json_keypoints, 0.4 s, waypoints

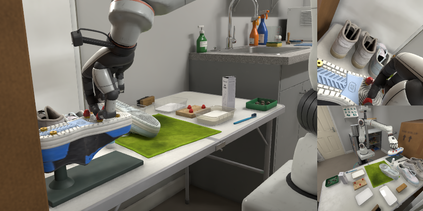R 498 321 858, 4 0 -100, 97 -23 4, 3, tips 25 49 155, 26 82 157, 9 64 89, -14 61 79, -32 59 72. Base. Camera -112 767 1072, 66 -71 -24, -74 -67 -3
{"arm": {"points": [494.0, 320.9, 977.6, 487.3, 323.2, 857.3, 509.2, 318.1, 858.1], "thumb": [25.2, 49.3, 154.5], "index": [25.9, 82.1, 156.9], "middle": [9.5, 64.2, 89.2], "ring": [-14.4, 61.2, 79.3], "little": [-31.7, 59.2, 72.4]}, "base": [0.0, 0.0, 0.000]}

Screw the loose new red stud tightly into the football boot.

{"arm": {"points": [493.2, 324.9, 976.9, 490.2, 329.6, 856.6, 501.1, 312.9, 857.3], "thumb": [25.8, 57.3, 150.6], "index": [27.7, 72.1, 151.7], "middle": [9.5, 64.3, 89.1], "ring": [-14.8, 61.3, 79.7], "little": [-30.5, 59.1, 73.1]}}
